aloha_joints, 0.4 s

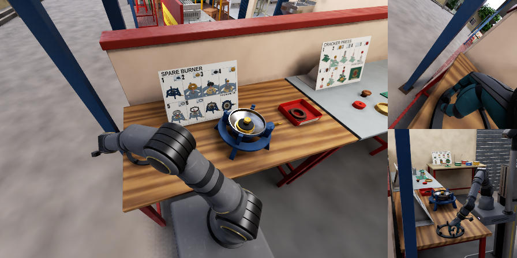R joints -48 38 0 88 -48 39 85, 474 347 848, 0 0 -100, 100 -6 0, 13, tips 12 21 104, 13 57 105, 5 36 63. Torso joints 489. Base. Camera 13 139 1456, 62 -17 -77, -27 -96 0
[-0.836, 0.671, -0.005, 1.536, -0.830, 0.675, 1.491, 0.16, 0.012, 0.021, 0.104, 0.013, 0.057, 0.105, 0.005, 0.036, 0.063, 0.489, 0.000, 0.000, 0.000]

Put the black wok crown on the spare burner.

[-0.837, 0.672, -0.006, 1.535, -0.831, 0.675, 1.492, 0.07, 0.012, 0.026, 0.104, 0.013, 0.053, 0.105, 0.006, 0.036, 0.062, 0.489, 0.000, 0.000, 0.000]
